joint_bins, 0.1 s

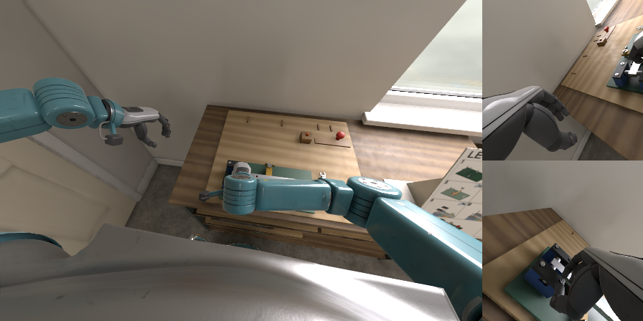R joints 55 6 -91 111 11 -104 93, 353 54 80, 1 1 -100, 100 2 1, 6, tips 18 32 106, 18 63 108, 6 43 74. L joints 100 88 -105 131 63 -48 33, 411 321 199, 0 0 -100, -94 34 0, 33, tips 15 -23 124, 23 -70 126, 7 -71 126. Torso joints 327. Base. Camera 130 12 588, 53 9 -85, 17 -99 0

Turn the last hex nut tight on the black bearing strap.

131 128 128 124 131 131 128 13 128 128 128 128 128 128 128 128 128 128 128 128 127 129 129 127 88 128 128 128 128 128 128 128 128 128 128 128 128 128
